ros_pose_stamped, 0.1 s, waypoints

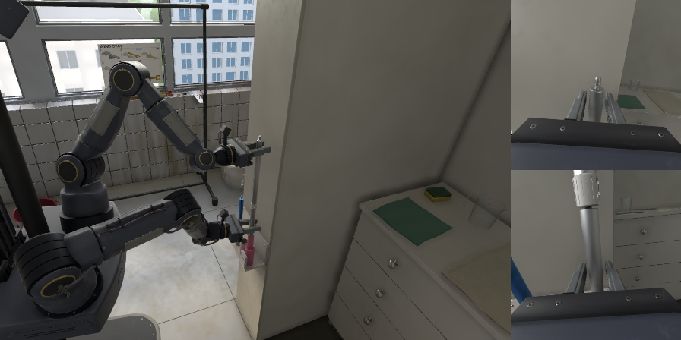R 648 148 810, 99 13 -8, 13 -99 0, 32. L 649 150 1163, 96 28 0, 28 -96 0, 32. Base. Camera 344 -795 1715, 24 80 -55, 97 -24 7
right_pose: {position: {x: 0.6484, y: 0.1475, z: 0.8097}, orientation: {x: -0.735, y: -0.046, z: -0.675, w: 0.043}}
right_gripper: {position: 0.0320}
left_pose: {position: {x: 0.6493, y: 0.1498, z: 1.1631}, orientation: {x: -0.701, y: -0.100, z: -0.699, w: 0.101}}
left_gripper: {position: 0.0317}
base: {forward: 0.0000, left: 0.0000, turn_left: 0.000}

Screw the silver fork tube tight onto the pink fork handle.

right_pose: {position: {x: 0.6489, y: 0.1419, z: 0.8097}, orientation: {x: -0.735, y: 0.047, z: -0.675, w: -0.042}}
right_gripper: {position: 0.0140}
left_pose: {position: {x: 0.6470, y: 0.1548, z: 1.1641}, orientation: {x: -0.676, y: -0.208, z: -0.677, w: 0.203}}
left_gripper: {position: 0.0127}
base: {forward: -0.0001, left: -0.0005, turn_left: 0.000}
